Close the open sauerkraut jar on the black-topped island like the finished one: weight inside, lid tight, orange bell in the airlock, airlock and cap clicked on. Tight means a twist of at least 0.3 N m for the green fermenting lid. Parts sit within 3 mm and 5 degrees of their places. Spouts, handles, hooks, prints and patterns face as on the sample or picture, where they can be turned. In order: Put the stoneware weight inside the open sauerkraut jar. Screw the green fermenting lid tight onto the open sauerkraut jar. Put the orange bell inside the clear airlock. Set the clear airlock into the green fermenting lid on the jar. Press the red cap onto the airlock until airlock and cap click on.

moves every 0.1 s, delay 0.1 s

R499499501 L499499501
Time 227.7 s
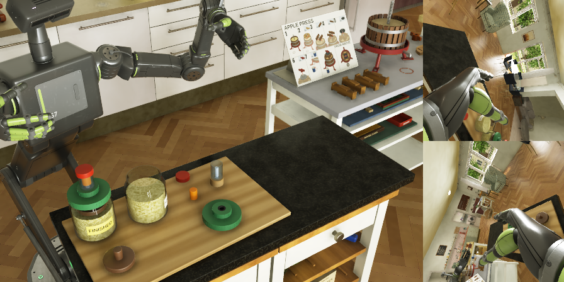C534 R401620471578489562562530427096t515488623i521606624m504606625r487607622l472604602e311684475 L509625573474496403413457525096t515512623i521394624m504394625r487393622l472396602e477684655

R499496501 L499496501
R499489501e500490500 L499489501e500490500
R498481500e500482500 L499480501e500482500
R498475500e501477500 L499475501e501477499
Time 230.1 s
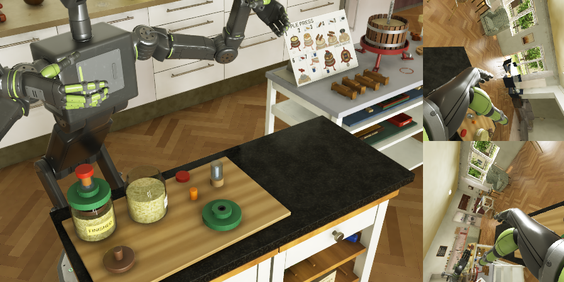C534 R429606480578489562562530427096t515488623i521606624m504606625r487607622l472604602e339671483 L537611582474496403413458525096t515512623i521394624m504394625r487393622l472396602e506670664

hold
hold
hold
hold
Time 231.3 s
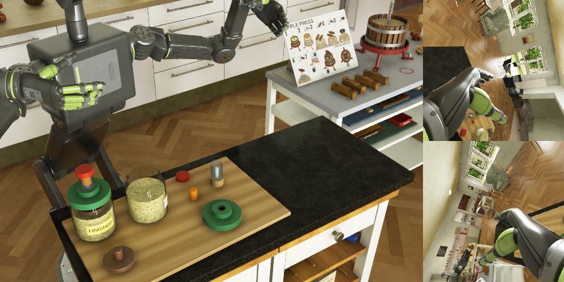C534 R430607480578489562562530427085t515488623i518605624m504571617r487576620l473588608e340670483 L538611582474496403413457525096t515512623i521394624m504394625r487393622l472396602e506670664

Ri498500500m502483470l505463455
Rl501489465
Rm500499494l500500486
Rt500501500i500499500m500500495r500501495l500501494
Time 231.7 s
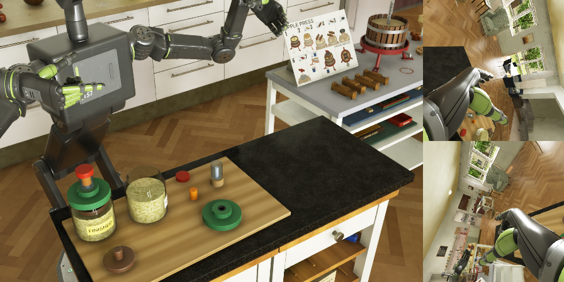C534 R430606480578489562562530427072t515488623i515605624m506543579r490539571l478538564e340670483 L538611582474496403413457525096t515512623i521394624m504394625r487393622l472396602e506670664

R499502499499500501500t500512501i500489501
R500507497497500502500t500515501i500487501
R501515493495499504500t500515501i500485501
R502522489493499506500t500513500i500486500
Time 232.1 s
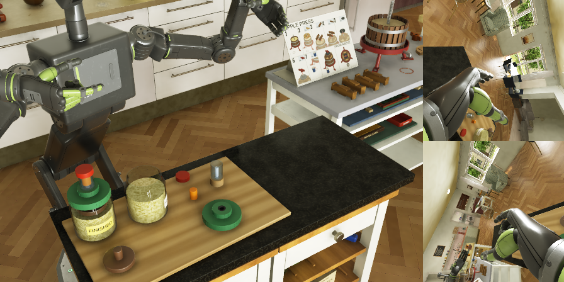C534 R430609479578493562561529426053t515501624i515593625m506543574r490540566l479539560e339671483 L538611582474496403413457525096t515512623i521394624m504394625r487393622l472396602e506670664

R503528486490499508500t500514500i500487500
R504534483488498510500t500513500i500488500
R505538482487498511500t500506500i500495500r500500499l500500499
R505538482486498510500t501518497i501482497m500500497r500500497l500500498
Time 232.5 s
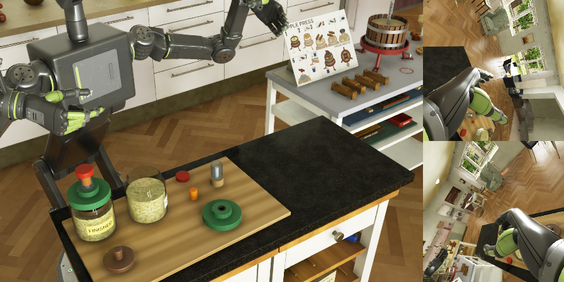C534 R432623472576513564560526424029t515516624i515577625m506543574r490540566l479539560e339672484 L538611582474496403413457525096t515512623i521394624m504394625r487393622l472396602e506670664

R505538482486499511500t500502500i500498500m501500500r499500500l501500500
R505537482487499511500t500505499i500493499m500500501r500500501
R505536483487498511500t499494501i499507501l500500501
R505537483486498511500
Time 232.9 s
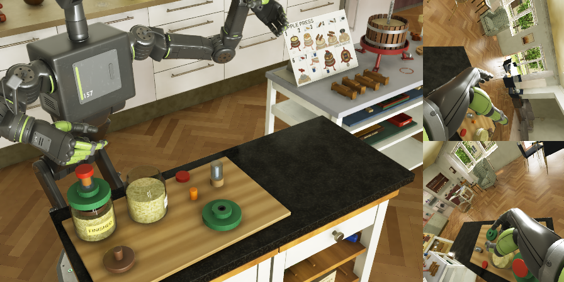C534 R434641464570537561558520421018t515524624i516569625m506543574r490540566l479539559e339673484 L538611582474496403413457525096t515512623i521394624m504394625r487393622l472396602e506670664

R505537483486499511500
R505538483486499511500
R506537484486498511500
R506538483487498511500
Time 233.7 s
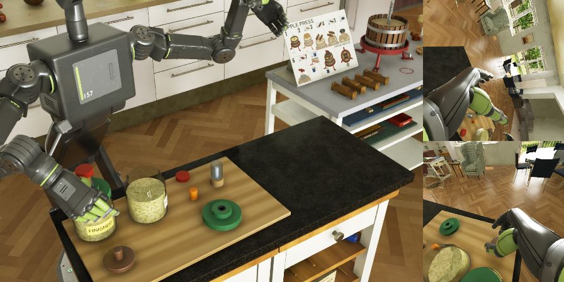C534 R438678447547579540558507419024t515520624i515574625m506543574r490540566l478539560e344675483 L538611582474496403413457525096t515512623i521394624m504394625r487393622l472396602e506670664

R504538489487498510500
R502535494489498509500e505511503
R501528498491499507500
R501517500494500504500
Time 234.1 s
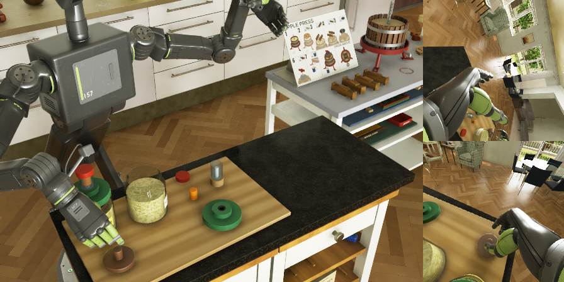C534 R440696443532591525560501420024t515520624i515574625m506543574r490540566l478539560e347679484 L538611582474496403413457525096t515512623i521394624m504394625r487393622l472396602e506670664

R500508501497500502500
R499502501
hold
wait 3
R498498501
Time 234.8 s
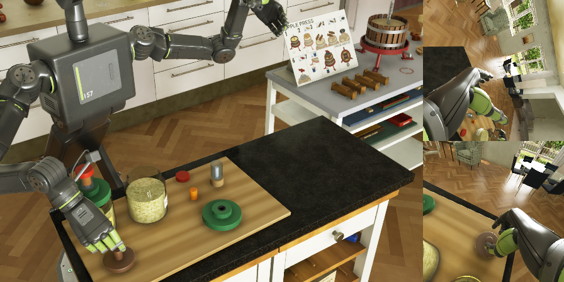C534 R440698443530593523560500420024t515520624i515574625m506543574r490540566l478539560e346680485 L538611582474496403413457525096t515512623i521394624m504394625r487393622l472396602e506670664

hold
hold
hold
R498503501
R498508501t500501500
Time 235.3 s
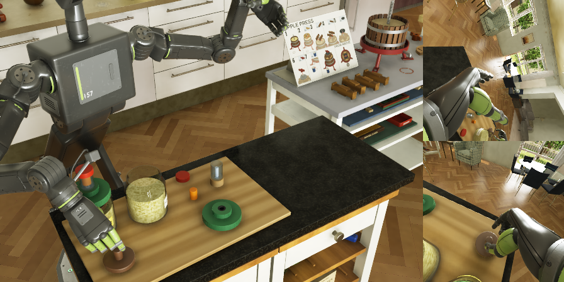C534 R440698443530593523560500420024t515520624i515574625m506543574r490540566l478539560e346680485 L538611582474496403413457525096t515512623i521394624m504394625r487393622l472396602e506670664

R498513501t500506500i500496500m500500499r500500499
R498517501t500502500i500497500m500501500r499500500
R498516501t501506499i501494499m500500499r500500499
R499511501t500499500i500499500m500500501r500500501
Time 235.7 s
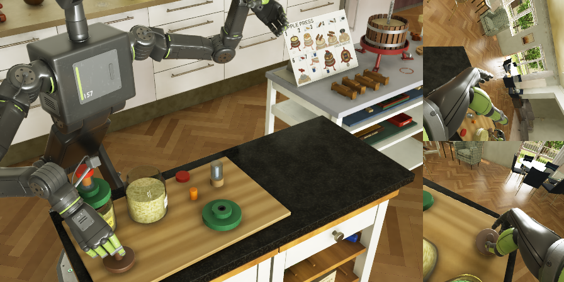C534 R439703443530593523560500420020t515523624i515572625m506544574r490540566l478539560e345682486 L538611582474496403413457525096t515512623i521394624m504394625r487393622l472396602e506670664

R499505501i500501500
Ri499502501
hold
Rt500505500i499496500
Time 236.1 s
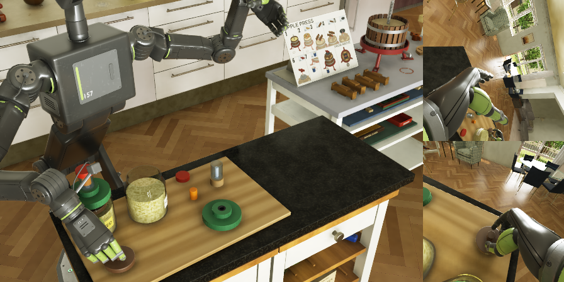C534 R439707443530593523560500420020t515523624i515572625m506543574r490540566l478539560e344683486 L538611582474496403413457525096t515512623i521394624m504394625r487393622l472396602e506670664

R499499500i500494500
Rt500505500i500494500
Rt500504500i500494500
Rt500504500i500494500
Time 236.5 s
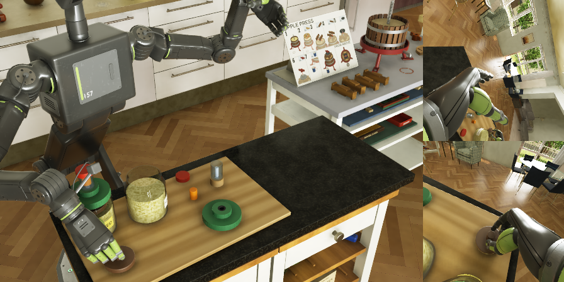C534 R439707443530593523560500420012t515528624i515567626m506543574r490540566l478539560e344683486 L538611582474496403413457525096t515512623i521394624m504394625r487393622l472396602e506670664

Rt500504500i501494500
Rt500499500i501494500
Rt500505499i501493498m500500499r500500499
Rt501512496i502488495m500500497r500500497l501500497
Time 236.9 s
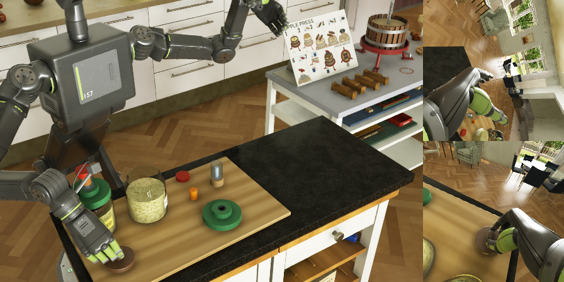C534 R439707443530593523560500420009t515528625i516562626m506543575r490540566l478539560e344683486 L538611582474496403413457525096t515512623i521394624m504394625r487393622l472396602e506670664

Rt502519494i503484494
Rm500500497r500500497
Rm500500497r500500497l501500497
Rm500500497r500500497
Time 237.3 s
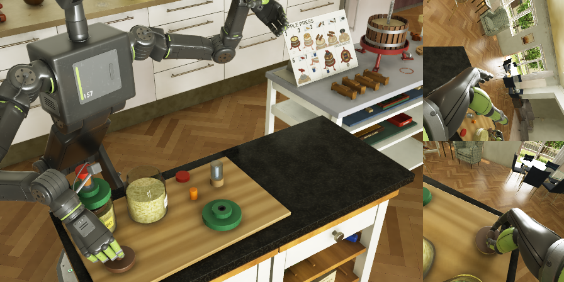C534 R439707443530593523560500420007t515531624i517561626m506544571r490540563l479539557e344683486 L538611582474496403413457525096t515512623i521394624m504394625r487393622l472396602e506670664

Ri501483494m500500497r500500497
Rm500500497r500500497l500500498
R499498501
R499493501t503517495i503484494m500500497r500501498l500501498
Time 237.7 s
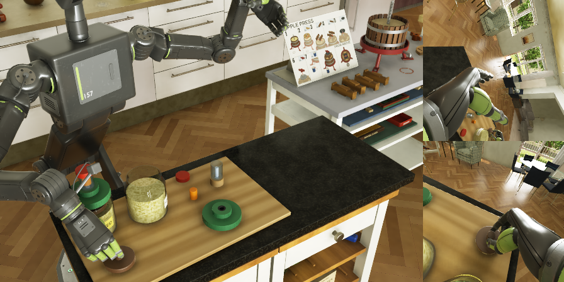C534 R439707443530593523560500420007t515530624i515561625m506544567r490540559l479539554e344683486 L538611582474496403413457525096t515512623i521394624m504394625r487393622l472396602e506670664

R499486501
R500475505500501500500m500500497r500501498
R501466511
R503457516500502500500m500501498r499501499l500501499
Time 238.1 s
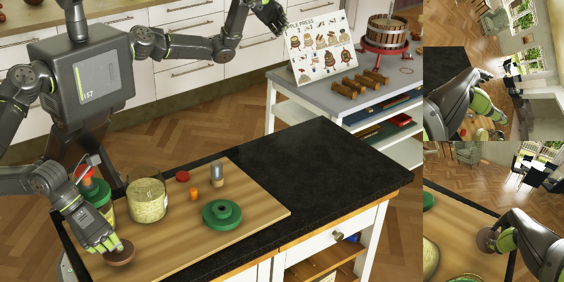C534 R439700444530593522559500419007t515530624i516561625m506544564r491541557l479540552e345681485 L538611582474496403413457525096t515512623i521394624m504394625r487393622l472396602e506670664

R504451519500502500500
R504449520500502500500
R504450521500502500500r500502499l500501499e518485494
R506453526500502500500
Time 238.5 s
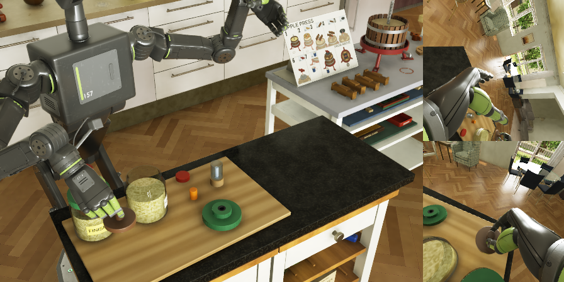C534 R442677453531593521556500417008t515530624i516561625m506545563r490542556l478541551e350672482 L538611582474496403413457525096t515512623i521394624m504394625r487393622l472396602e506670664

R507458532500502500500
R509468540500503500500
R511481546500503500500
R512494550500502500500
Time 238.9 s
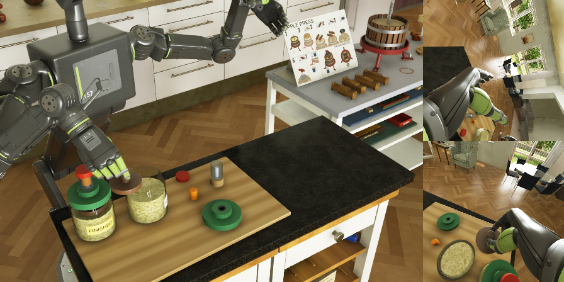C534 R446664467532593520553500415008t515530624i516561625m506545563r490543556l478542550e356668481 L538611582474496403413457525096t515512623i521394624m504394625r487393622l472396602e506670664

R512503549500502500500
R509514539
R506522525501501500500e508515504
R502521512
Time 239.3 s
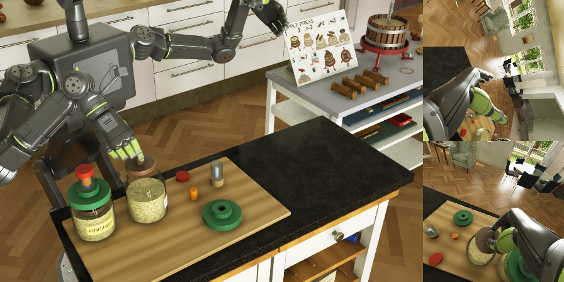C534 R452669487533593518550499414008t515530624i516561625m506545563r490543556l478542550e364670481 L539611582474496403413457525096t515512623i521394624m504394625r487393622l472396602e506670664

R499514504
R498506500
R498501500
hold
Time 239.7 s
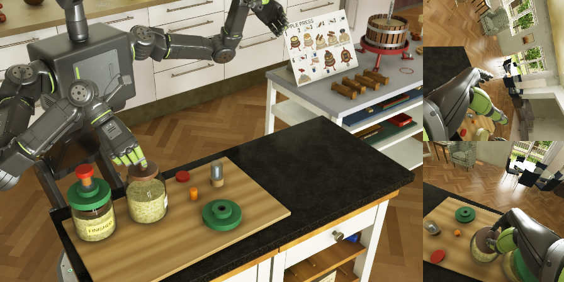C534 R452673488533593519550500414008t515530624i516561625m506545563r490543556l478542550e363673482 L538611582474496403413457525096t515512623i521394624m504394625r487393622l472396602e506670664

hold
R498502500
R498506499
R498511499
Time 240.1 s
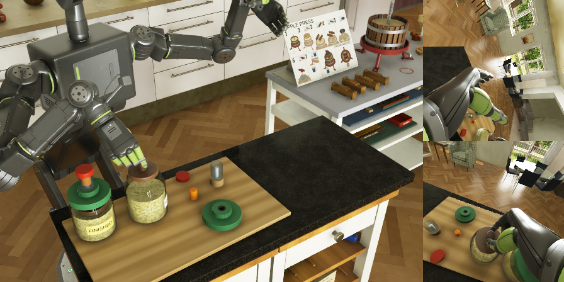C534 R452675488533593519550500414008t515530624i516561625m506545563r490543556l478542550e362674482 L538611582474496403413457525096t515512623i521394624m504394625r487393622l472396602e506670664

R498513500
R499514500
R499514500
R498515500
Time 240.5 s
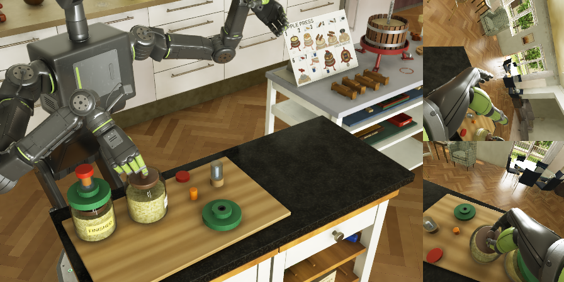C534 R452680488533593519551500414008t515530624i516561625m506545563r490543556l478542550e360676483 L538611582474496403413457525096t515512623i521394624m504394625r487393622l472396602e506670664

R498514500
R499512500
R499509500t503513496i502488496
R498505500t501504499i500496499
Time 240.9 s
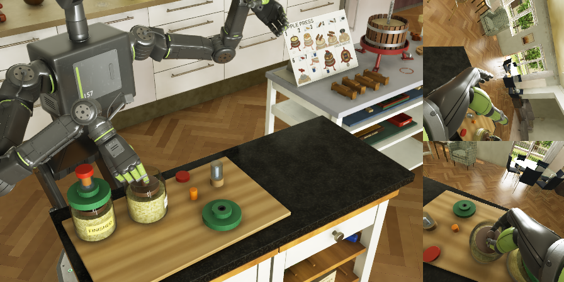C534 R452687488533593519551500414008t515530624i516561625m506545563r490543556l478542550e358679484 L538611582474496403413457525096t515512623i521394624m504394625r487393622l472396602e506670664

Rt500499500i500501500
Rt499497500i499503500
R499500500t500495500i500505500
Rt500492500i500509500m500499505r500498504l500498504
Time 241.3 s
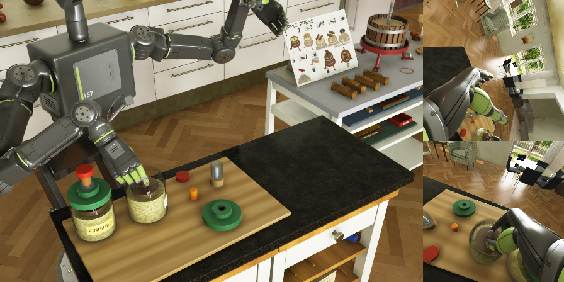C534 R452687488533593519550500414012t516528624i516564626m506545563r490543556l478542550e357680484 L538611582474496403413457525096t515512623i521394624m504394625r487393622l472396602e506670664

Rt500495500i500507500m500499504r500499504l500499503
Rm500500506r500498507l501498505
Rm500500506l500499502
Rm500500506r500500503l500500502
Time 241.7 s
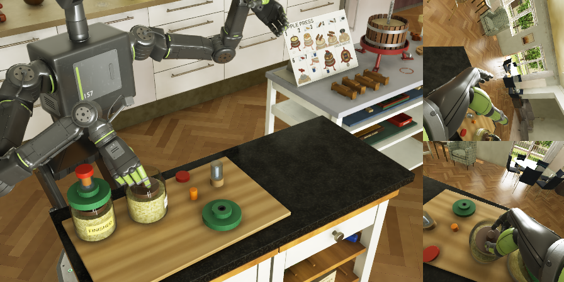C534 R452688487533593519551500414021t515522624i516571626m506544568r490541562l478540555e357680484 L538611582474496403413457525096t515512623i521394624m504394625r487393622l472396602e506670664

Rm500500504r500500502l500500502
Rr500500502
Rm500500501
R499498500r500500501l500500502
R499494500r500500501 L493499498500500499500
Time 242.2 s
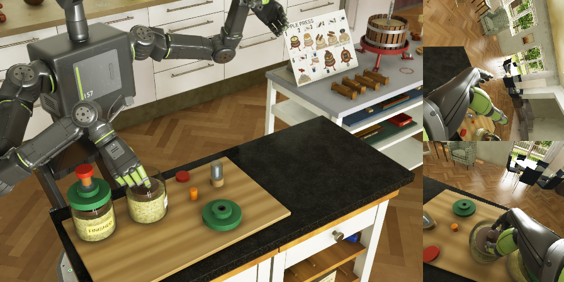C534 R452688487533593519551500414021t515522624i516572626m506544574r490540565l478540557e357680484 L538611582474496403413457525096t515512623i521394624m504394625r487393622l472396602e506670664

R499488500t499494500i499506500 L487499495500501498500
R500479500t499482500i499518500l501500501 L477498490501501497500
R504471499499499501500i500517500 L467498485501501496500
R520471498498498503500t500488500e536485499 L458498480501502495500
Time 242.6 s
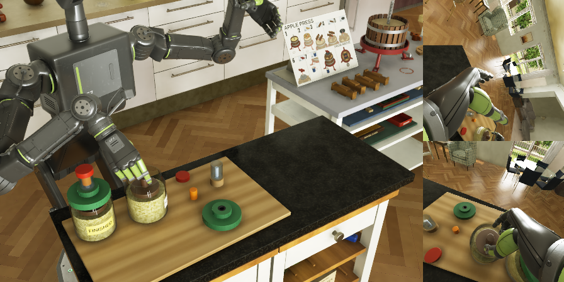C534 R452681487533593519551500414038t515511625i515584626m506544574r490540566l479540559e359677483 L532611579473497404412460525096t515512623i521394624m504394625r487393622l472396602e506670664

R537476497497496504500 L452499478501503494500
R547483497496495505500 L451499477501503494500
R548486496495495505500 L451499477501502494500
R549490496495495505500 L451500477501502493500
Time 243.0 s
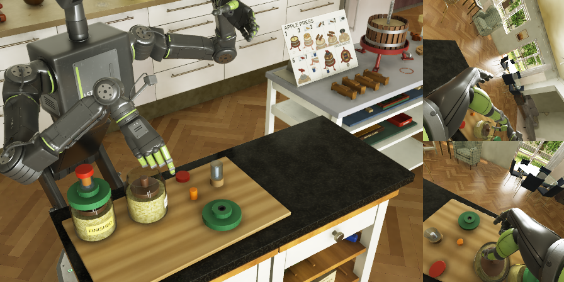C534 R469672486525595517556500417049t515503624i515590626m506544574r490540566l479540560e377669484 L512611570470501405410467528096t515512623i521394624m504394625r487393622l472396602e507669661

R549494495495495505500 L451504476501503493500
R549499495495495505500 L455513474501503493500
R549504496495495505500 L462523472501503493500
R544517496494494505500 L471532471502503493500
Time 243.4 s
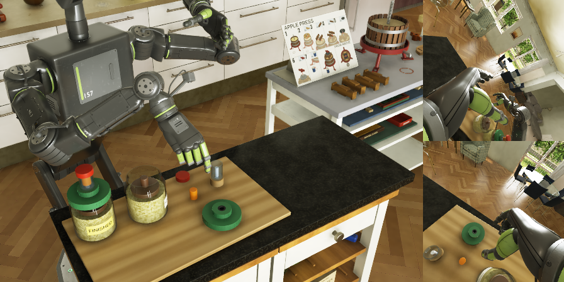C534 R490671483515598512562500422049t515503624i515590626m506544574r490540566l479540560e397659490 L492616559467506406408476531096t515512623i521394624m504394625r487393622l472396602e510666652

R535530497494493505500e529503523 L479538472502503494500
R521541498494494505500e518510515 L482542473501503494500
R509546500494495505500e504512506 L483543473501503493500
R501543499495496504500e500514502 L483543473501502493500
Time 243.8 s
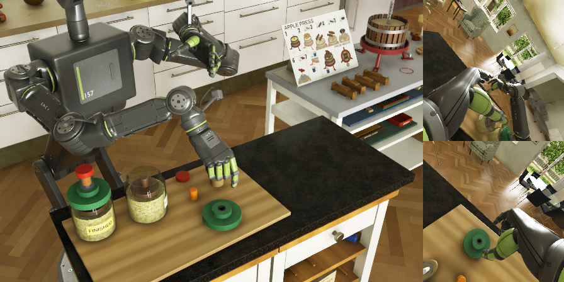C534 R503687482504600503570500429049t515503624i515590626m506544574r490540566l479540560e409659499 L482636545464511408407486535096t515512623i521394624m504394625r487393622l472396602e508678644

R499536499497496503500 L484543473502502494500
R498525500498497502500 L484543473502502494500
R499514501 L485543473501502494500
R499505501 L485543473501502494500
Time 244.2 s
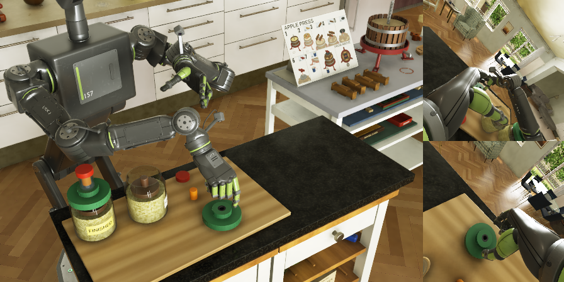C534 R503698482500600500573500432049t515503624i515590626m506544574r490540566l479540560e409663500 L476653535462516409408493537096t515512623i521394624m504394625r487393622l472396602e504689639

R498501501500500500500 L485543473501502494500
L485543473501502493500e482524491
L485543474502502493500e483521491
R499499500 L485543474502502494500e481521490
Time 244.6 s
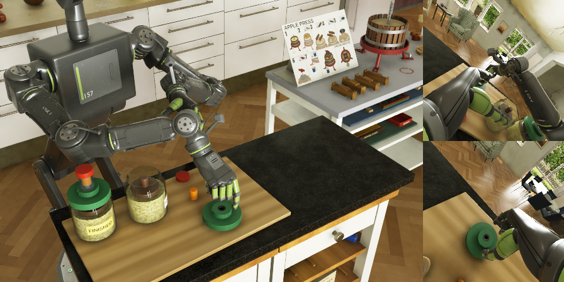C534 R503699482500600500573500432049t515503624i515590626m506544574r490540566l479540560e409664500 L470672523461521411409501541096t515512623i521394624m504394625r487393622l472396602e496701635

L485542474501502494500e481520490
L487537477501501495500e483516491
L489530482501501496500
L492521487501501497500
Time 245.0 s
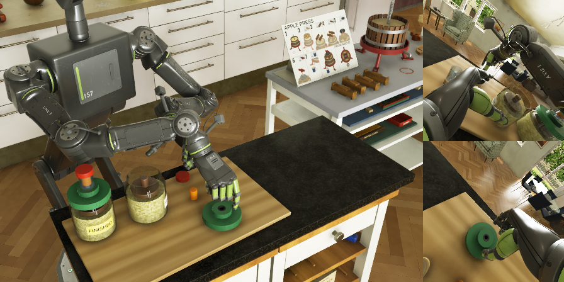C534 R503699482500600500573500432049t515503624i515590626m506544574r490540566l479540560e409664500 L463691512460526412410508543096t515512623i521394624m504394625r487393622l472396602e486711630

L495514491500501498500
L497507496500500499500
hold
hold
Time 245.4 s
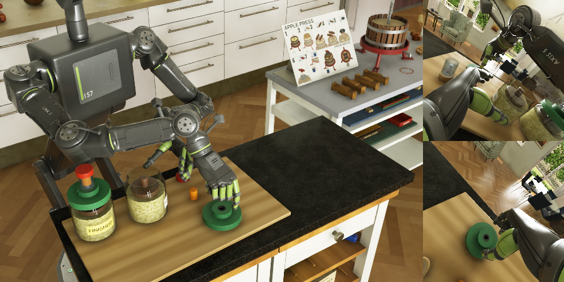C534 R503700482500600500573500432049t515503624i515590626m506544574r490540566l479540560e409664500 L462696509460527413411510544096t515512623i521394624m504394625r487393622l472396602e484713629

hold
hold
L499498501
hold
L499498501
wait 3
Lt500501500i500498500
Lt500507497i500492496m500495498r500498499
